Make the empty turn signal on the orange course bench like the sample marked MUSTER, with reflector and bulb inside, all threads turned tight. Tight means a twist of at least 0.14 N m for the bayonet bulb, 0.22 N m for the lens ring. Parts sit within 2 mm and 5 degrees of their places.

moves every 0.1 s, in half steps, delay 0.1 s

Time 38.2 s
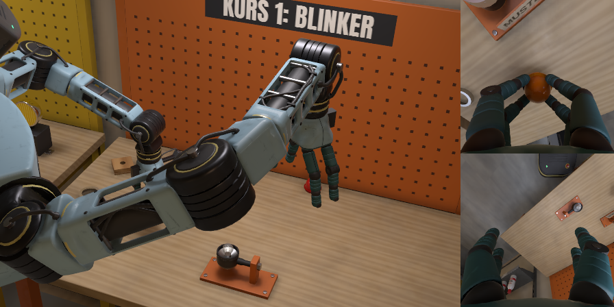C533 R537661475500600500449500586112t519434631i519566631m481566631r481434631e498619411 L458744566500600500559500419022t519519631i519481631m481482631r481519631e389661585

L596460416500478500500e609498464
L601474409500478500500e610502454
L601482409500478500500
L601484409500478500500
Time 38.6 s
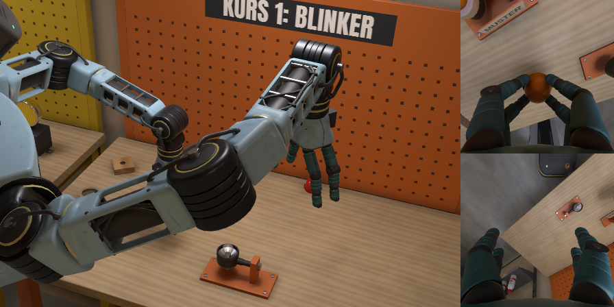C533 R537661475500600500449500586112t519434631i519566631m481566631r481434631e498619411 L473736553499600500568501427022t519519631i519481631m481482631r481519631e405660581

L602486407500478497500
L602486407500478497500
L599488410500478497500
L595492414500478497500
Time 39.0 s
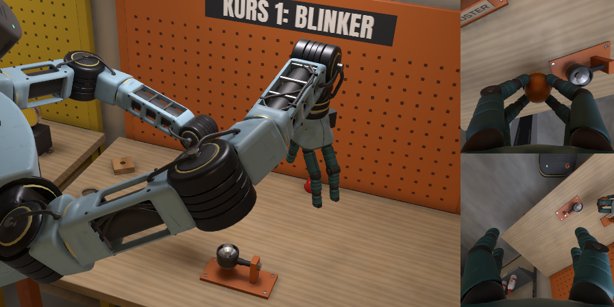C533 R537661475500600500449500586112t519434631i519566631m481566631r481434631e498619411 L490734539499600500577501436022t519519631i519481631m481482631r481519631e422661569

L577502428500478497500
L558510445500480497500
L535512467500486497500
hold
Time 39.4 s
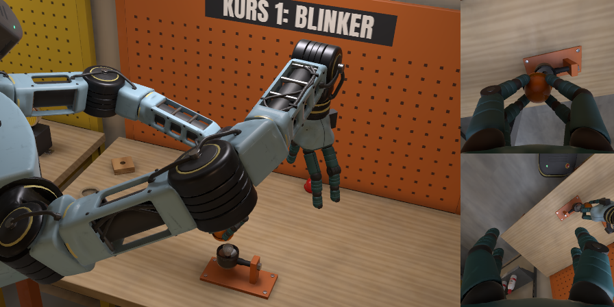C533 R538661475500600500449500586112t519434631i519566631m481566631r481434631e498619411 L504734526498600500584501446022t519519631i519481631m481482631r481519631e434663554

hold
L497500500501498499500
hold
hold
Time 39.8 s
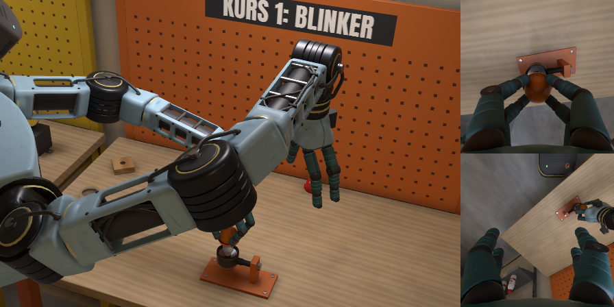C533 R537661475500600500449500586112t519434631i519566631m481566631r481434631e498619411 L506735524499600500586501449022t519519631i519481631m481482631r481519631e436663551

hold
L496508501
L496526504500500497500
L496538504
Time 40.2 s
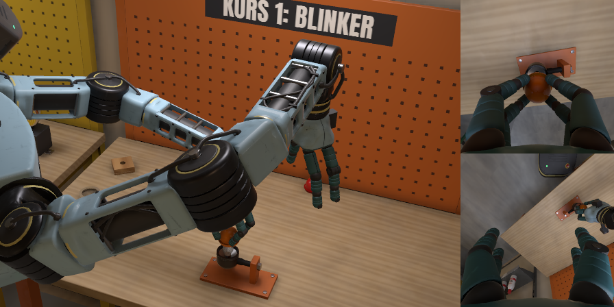C533 R538661475500600500449500586112t519434631i519566631m481566631r481434631e498619411 L506735524499600500586501449022t519519631i519481631m481482631r481519631e436663551

L496542504
L496536501499492499500
L494526500499478499500
L494516500500464500500
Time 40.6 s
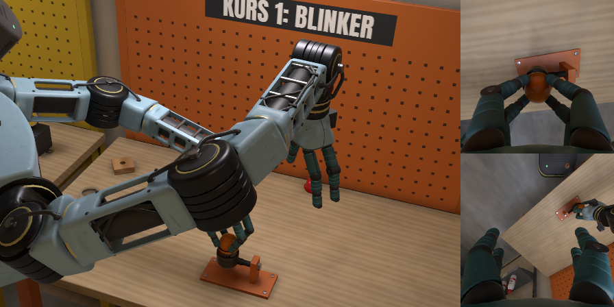C533 R538661475500600500449500586112t519434631i519566631m481566631r481434631e498619411 L506741524500600500587500450022t519519631i519481631m481482631r481519631e436667550

L496510501500454500500
L496506501500450500500
L496506501500450500500
L499502501500450500500
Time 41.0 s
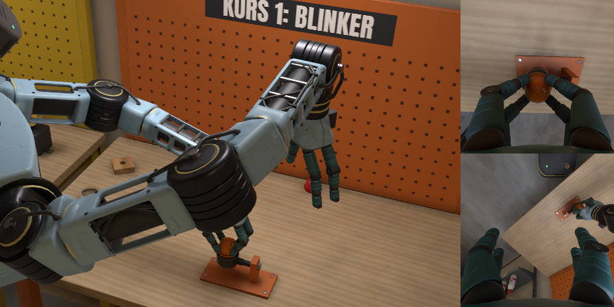C533 R537661475500600500449500586112t519434631i519566631m481566631r481434631e498619411 L506744524500600500596500470022t519519631i519481631m481482631r481519631e436668549

L497502500501450499500
L496500501501450499500
L496500501500450497500
L496500501499452499500
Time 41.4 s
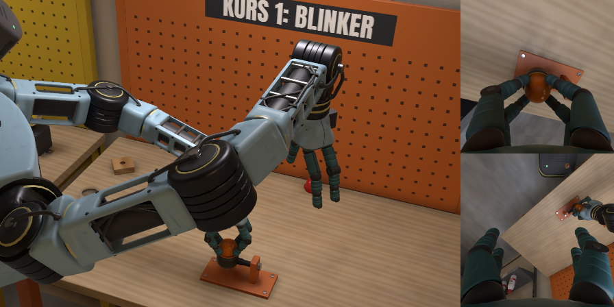C533 R537661475500600500449500586112t519434631i519566631m481566631r481434631e498619411 L506744524500600500600500498022t519519631i519481631m481482631r481519631e436668549

L497502500499452499500
L497502500500452500500
L497502500500450500500
L497502500500458500500
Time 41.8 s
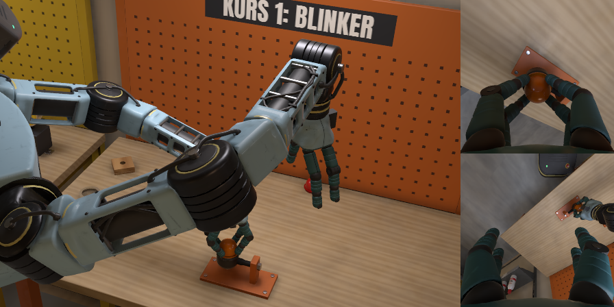C533 R537661475500600500449500586112t519434631i519566631m481566631r481434631e498619411 L506744524501600500597499525022t519519631i519481630m481482631r481519631e435669550

hold
L497502500500488500500
hold
hold
